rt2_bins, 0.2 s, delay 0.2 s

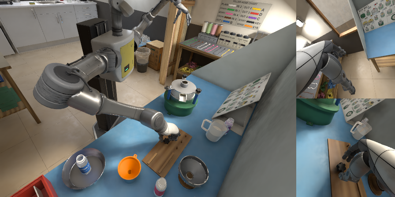R 511 -382 826, 0 0 -100, 83 56 0, 44, tips 14 21 134, 26 81 136, 7 81 135, -11 43 71. L 386 554 1197, 0 0 -100, -100 0 0, 104, tips 9 10 133, 25 -112 135, 7 -113 135, -11 -113 131. Base. Camera 502 -834 1464, -19 74 -65, 95 30 7

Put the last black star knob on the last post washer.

0 128 128 125 128 128 128 148 128 128 128 128 128 128 128 128 128 128 128 128 128 128 128 128 128 128 0 128 128 128 128 128 128 128 128 128 128 128 128 128 128 128
